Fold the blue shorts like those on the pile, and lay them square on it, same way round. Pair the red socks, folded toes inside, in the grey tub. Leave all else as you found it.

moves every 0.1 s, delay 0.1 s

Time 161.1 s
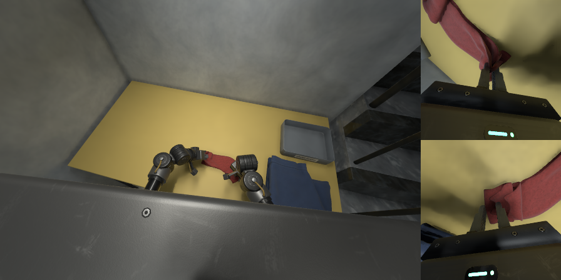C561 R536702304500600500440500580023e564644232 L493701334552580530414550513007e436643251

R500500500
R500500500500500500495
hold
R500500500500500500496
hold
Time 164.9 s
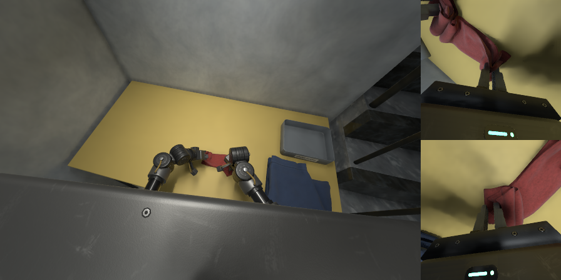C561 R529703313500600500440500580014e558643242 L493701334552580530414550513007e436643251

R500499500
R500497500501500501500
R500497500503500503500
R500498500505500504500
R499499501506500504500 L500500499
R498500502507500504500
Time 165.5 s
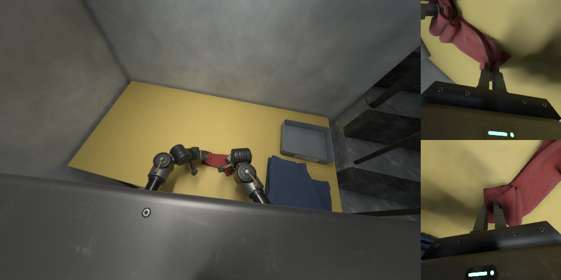C561 R529702313496600505440494580014e558643239 L493701334552580530414550513007e436643251

R499501502505500503500
R499502501
R500503501
R500504500
hold
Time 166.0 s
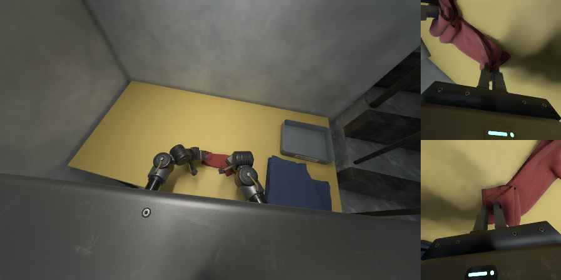C561 R528703314493599510441487579014e555643235 L493701334552580530414550513007e436643251

hold
hold
R500501500500500501500
hold
hold
R500501500500500500507
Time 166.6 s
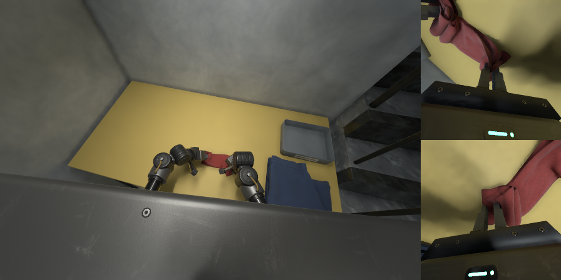C561 R528703314492599510441487579014e554643234 L493701334552580530414550513007e436643251

hold
hold
hold
R500500500500500499507
R500500500499500499500
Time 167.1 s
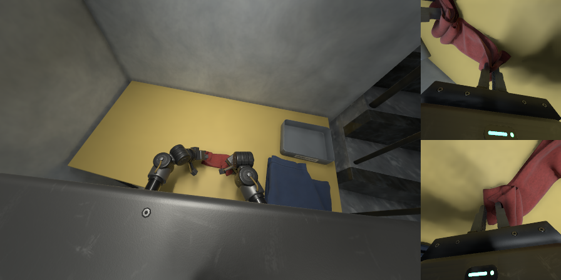C561 R528703314492599510441487579027e554643234 L493701334552580530414550513007e436643251

R500500500498500498507
R500500500497500498500
R500500500497500498507
hold
R500501500498500499508
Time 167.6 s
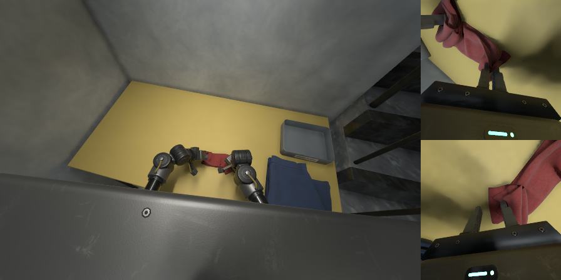C561 R528703314495600507440491580041e556643237 L493701334552580530414550513007e436643251

hold
R500500500499500499507
R500500500499500499500
R500500500499500499500
R500500500499500499500
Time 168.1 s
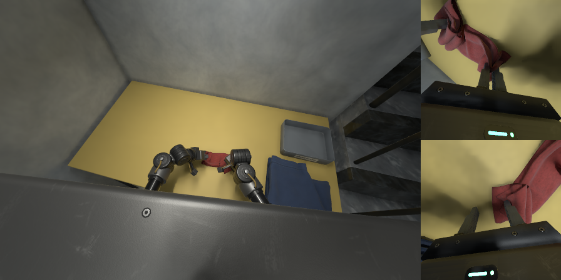C561 R528703314496600505440494580056e557643239 L493701334552580530414550513007e436643251

hold
hold
hold
R501501499
R503501496
R505500493
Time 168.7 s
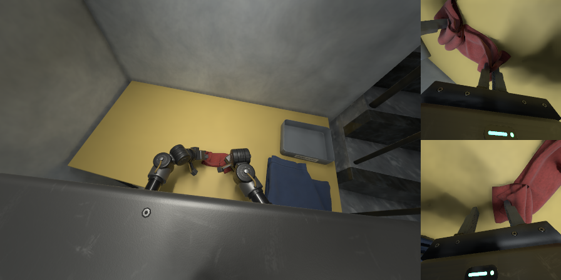C561 R528703313497600504440495580056e557643240 L493701334552580530414550513007e436643251

R506500491
R507500491
R508501491
R508500491
R507500491
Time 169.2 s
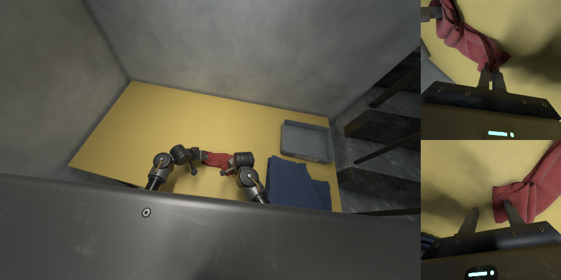C561 R532703309497600504440495580056e559643235 L493701334552580530414550513007e436643251

R507500490
R507500490
R507501490
R507501491
R507500491
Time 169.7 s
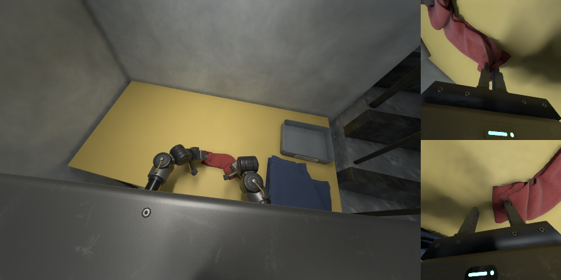C561 R535703304497600504440495580056e562644230 L493701334552580530414550513007e436643251

R507500491
R506500492
R504501494
R502500497
hold
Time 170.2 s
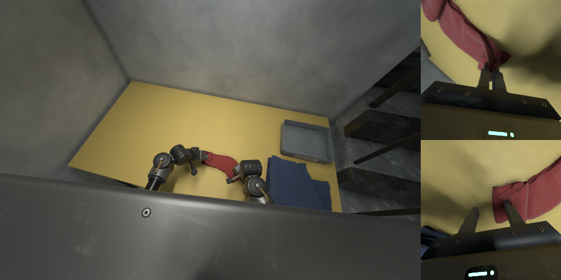C561 R538703301497600504440495580056e563644226 L493701334552580530414550513007e436643251

hold
hold
R500495501499500499500
R499489502498500499495
R496488503498500499500
R494491503498500499500
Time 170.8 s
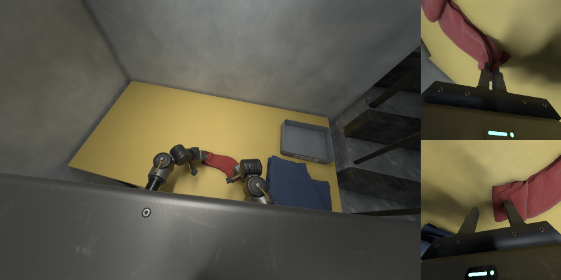C561 R538701301498600503440496580056e565644227 L493701334552580530414550513007e436643251

R495495503498500499495
R497498504499500499500 L500500500
R497501502499500499495
R498501502499500499500
R499501502499500500495
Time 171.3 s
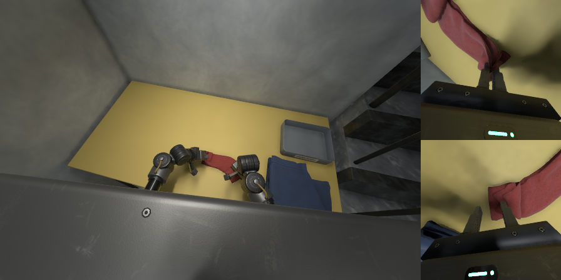C561 R536699302500600501440499580041e566644232 L493701334552580530414550513007e436643251

R499502502500500500500
R499503500500500500495
R500503500
R500502500500500500495
R500502500
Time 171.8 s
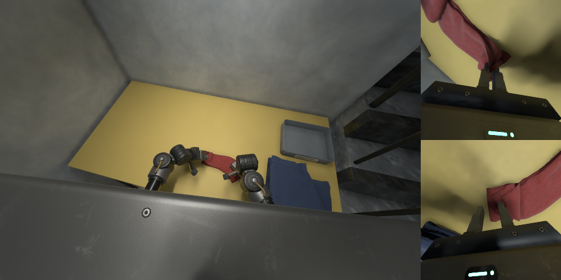C561 R535700303500600500440500580031e565644232 L493701334552580530414550513007e436643251

R500503500500500500495
R500504500
R499504500500500500495
R500505500
R500505500500500500495
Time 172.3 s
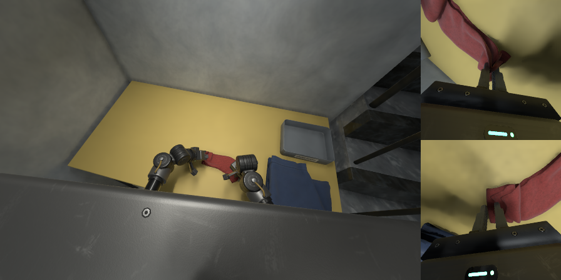C561 R535702303500600500440500580016e565644232 L493701334552580530414550513007e436643251

R500504499
R500502500500500500497
hold
R501500500500500500497
hold
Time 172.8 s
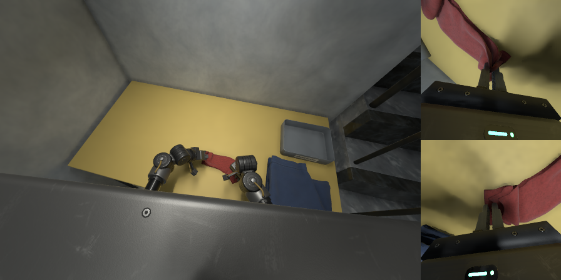C561 R535703303500600500440500580007e564644232 L493701334552580530414550513007e436643251

hold
hold
hold
R499498500503500502500
R499496501505500504513
R498496501507500505500
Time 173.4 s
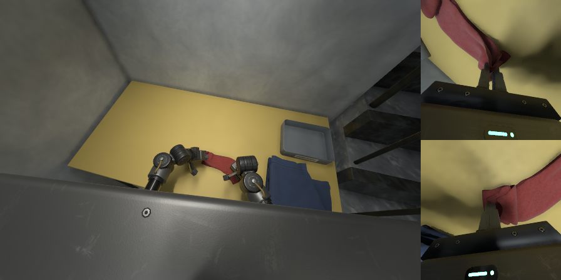C561 R535703303498600502440497580000e564644231 L493701334552580530414550513007e436643251

R498497502507500505500
R497499503507500505500
R497500505506500504500
R498502503504500503500
R499503501
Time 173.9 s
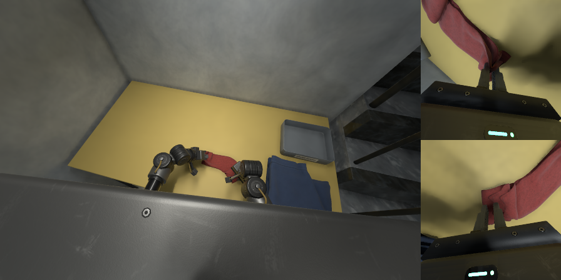C561 R534702305490599513441484579013e557643223 L493701334552580530414550513007e436643251

R500504500
hold
R500502500
R500501500500500500505
R499501501499500499500
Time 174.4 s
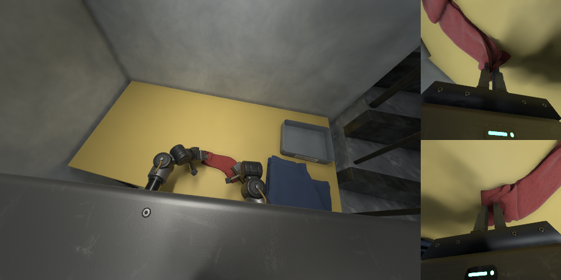C561 R534703305489598514441483579013e555643222 L493701334552580530414550513007e436643251

R499500502498500498511
R498500503497500498500
R498500503497500498506
R498500503497500498500
R499500502497500498506
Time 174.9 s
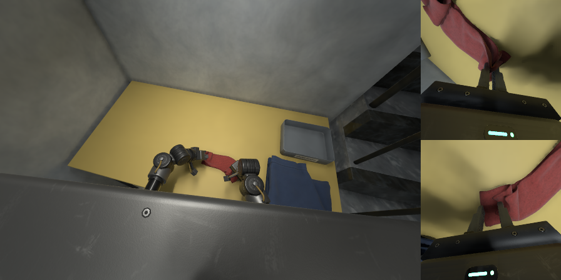C561 R533703306492599510441488579030e558643226 L493701334552580530414550513007e436643251

R498500502498500498500
R498500503498500498506
R497501503
R497500504
R497500502499500500500
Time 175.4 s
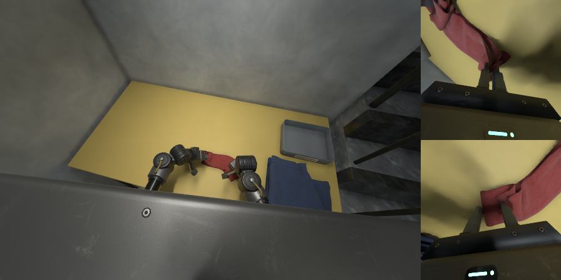C561 R532703307495600507440492580042e560643231 L493701334552580530414550513007e436643251

R498500502
R499500501499500499500
hold
hold
hold
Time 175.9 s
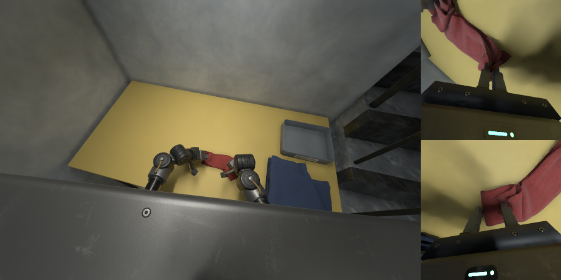C561 R532703308496600505440493580042e560643233 L493701334552580530414550513007e436643251

R500496500
R499493500
R500491501
R500492501500500500495
R499493502
R498496502
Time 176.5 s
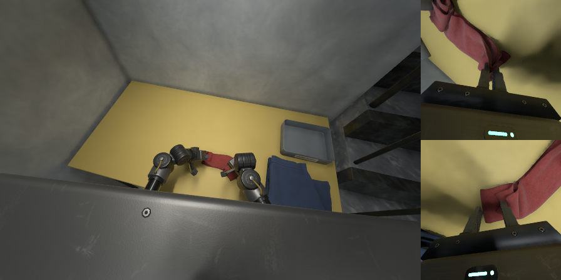C561 R532700308496600506440493580042e561643233 L493701334552580530414550513007e436643251

R499498501500500500495
R499501500
R500502500500500500495
R500502500
R500503500500500500495
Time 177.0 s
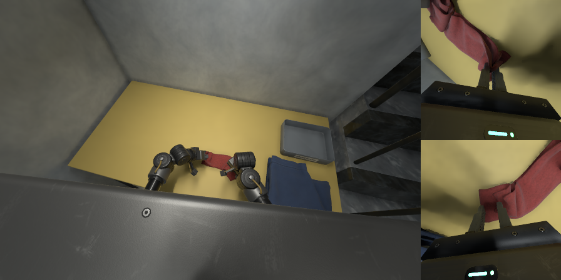C561 R531699309496600506440493580026e561643234 L493701334552580530414550513007e436643251

R500504500
R500504500500500500495
R500504500
R500505500500500500495
R500506499
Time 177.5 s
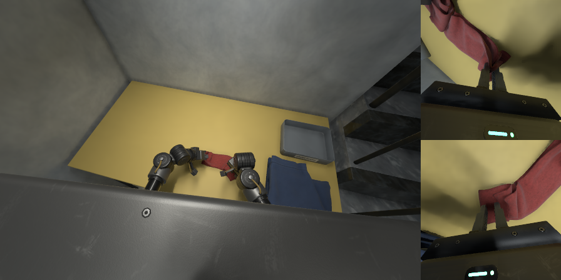C561 R531701309496600506440493580016e560643234 L493701334552580530414550513007e436643251

R500505499500500500497
R500504500
R500503501500500501497
hold
R500501499500500500500
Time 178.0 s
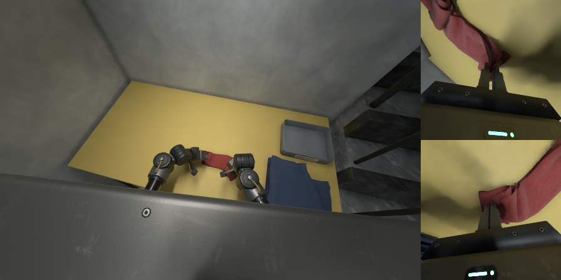C561 R531704309496600506440493580000e559643234 L493701334552580530414550513007e436643251

R500501500
hold
hold
hold
R500501500500500500513
R499501501
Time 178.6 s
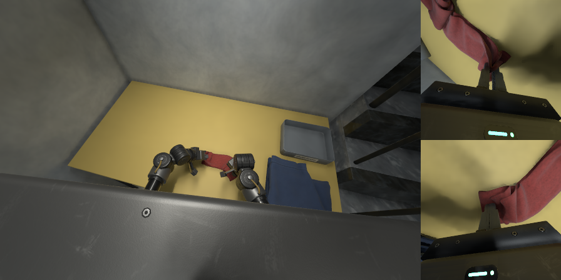C561 R531704309496600506440493580000e559643234 L493701334552580530414550513007e436643251

R499501502
R499500502500500500512
hold
R499501501500500500507
R499501501499500499500
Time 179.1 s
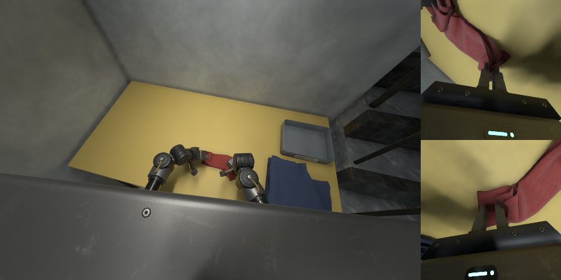C561 R531704309496600506440493580024e559643234 L493701334552580530414550513007e436643251

R499501502498500499509
R499501502
R498500503499500499508
R498500503499500499500
R498500503499500499508
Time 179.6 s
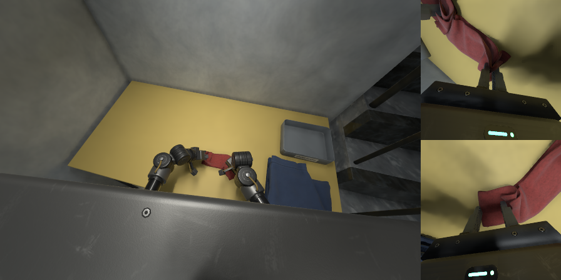C561 R530704311497600504440495580042e558643236 L493701334552580530414550513007e436643251

R498501502
R498500502499500500506
R498500503
R498500503
R498501502500500499500
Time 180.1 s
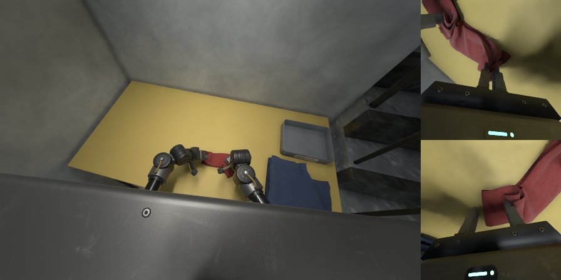C561 R529704312498600502440497580055e558643239 L493701334552580530414550513007e436643251

hold
hold
hold
hold
R500500500497500498500
R500499500495500497500
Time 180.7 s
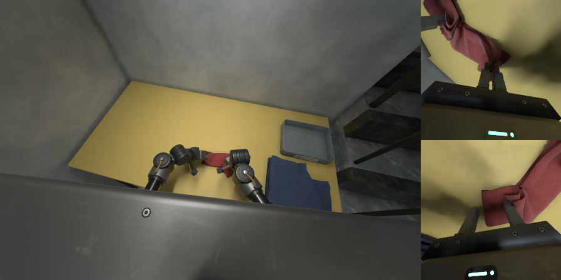C561 R529704312499600503440497580056e558643240 L493701334552580530414550513007e436643251

R500499501494500496500
R500499500494500496495
R500499500495500497500
R501499499497500498500
R501500498499500499495
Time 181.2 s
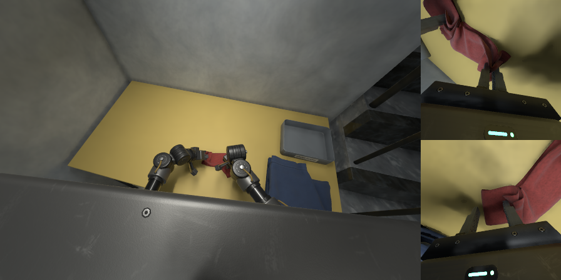C561 R529703312505600493441508580051e559642246 L493701334552580530414550513007e436643251

R502501497499500499500
R503501497499500499495
R503501497498500499500
R503500496498500499495
R503500496498500499500
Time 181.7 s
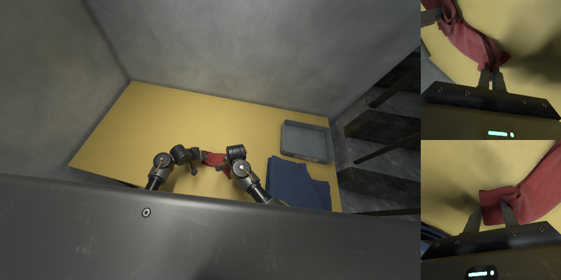C561 R529703311506599492441510580037e559642247 L493701334552580530414550513007e436643251

R503501496498500499495
R503501497
R503501497499500499495
R503501497
R502501498500500499495
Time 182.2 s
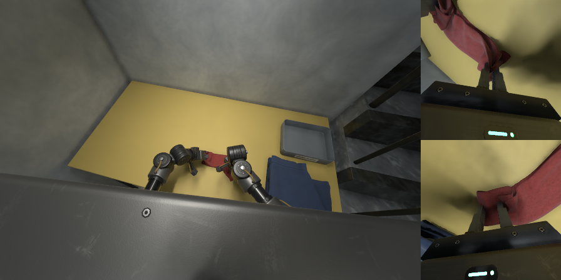C561 R531703309508599490441513580028e560642246 L493701334552580530414550513007e436643251

R501501499500500500500
R500501499500500500497
hold
hold
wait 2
R500497500502500502500
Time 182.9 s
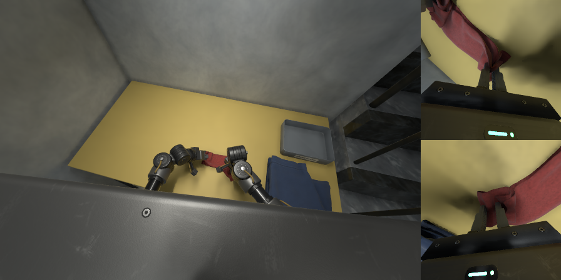C561 R531703309508599490441513580020e561642246 L493701334552580530414550513007e436643251

R501493499504500503500
R501491498506500505503
R501491499509500507495
R500492499511500508500
R501493498511500508500
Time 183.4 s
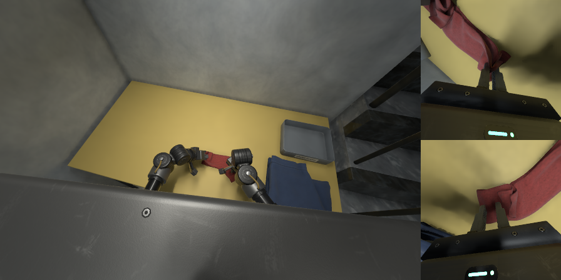C561 R531700308500600500440500580015e562643240 L493701334552580530414550513007e436643251

R501495498512500509495
R501498499512500509500
R500500499511500508497
R501501499509500506500
R501502498505500503497
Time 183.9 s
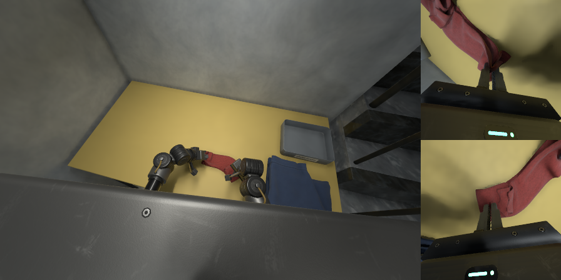C561 R532698308485597519442476578004e552643222 L493701334552580530414550513007e436643251

hold
hold
hold
hold
R497503500
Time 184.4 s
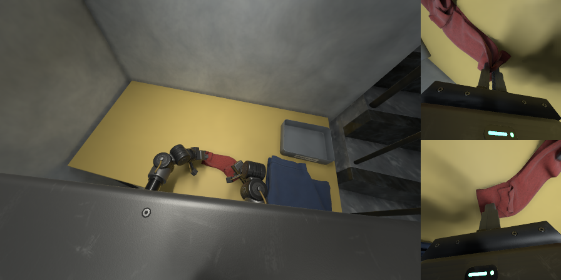C561 R532698307484596522442473577000e547641218 L493701334551580530414550513007e436643251

R494507499
R495510499
R498510499e499500499
R500509500e502501499
R501506500500500500513e503501500
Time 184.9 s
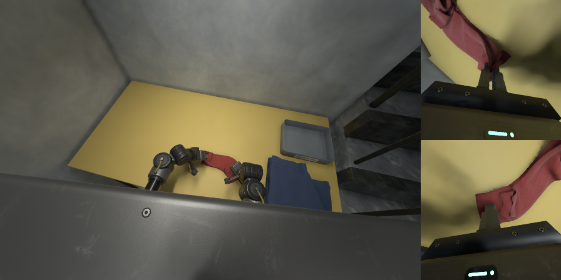C561 R531702307484596522442473577000e546641218 L493701334552580530414550513007e436643251

R500503501e501500500
R499501502500500500516e502500502
R498501502497500498500e510503510
R498502502494500496509
R497502503493500495500
